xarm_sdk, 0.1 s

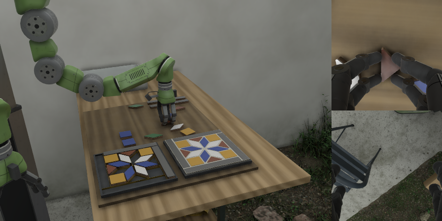R 446 -267 137, 0 0 -100, 0 100 0, 126, tips 18 -74 147, 18 74 147, -18 74 147, -18 -74 147. L 431 478 34, 0 0 -100, -76 65 0, 13, tips 18 14 147, 18 -15 147, -18 -15 147, -18 14 147. Base. Camera 1056 -575 630, -47 78 -41, 87 49 -5
right.set_servo_cartesian([445.7, -267.3, 137.1, -180.0, -0.1, 180.0])
right.set_gripper_position(850)
right.move_thumb(18.4, -73.8, 146.7)
right.move_index(18.4, 73.6, 146.7)
right.move_middle(-18.4, 73.6, 146.7)
right.move_ring(-18.4, -73.6, 146.7)
left.set_servo_cartesian([431.4, 478.3, 33.7, -179.9, 0.0, -130.4])
left.set_gripper_position(85)
left.move_thumb(18.0, 13.9, 146.6)
left.move_index(18.4, -14.7, 147.2)
left.move_middle(-18.4, -14.9, 146.5)
left.move_ring(-18.4, 14.2, 147.0)
base.move(0.0, 0.0, 0.0)

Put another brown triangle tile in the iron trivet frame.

left.set_servo_cartesian([431.3, 478.2, 34.0, -179.9, 0.1, -130.4])
left.set_gripper_position(63)
left.move_thumb(19.0, 13.9, 146.6)
left.move_index(18.4, -12.7, 146.2)
left.move_middle(-18.4, -9.9, 146.5)
left.move_ring(-18.4, 8.2, 146.0)
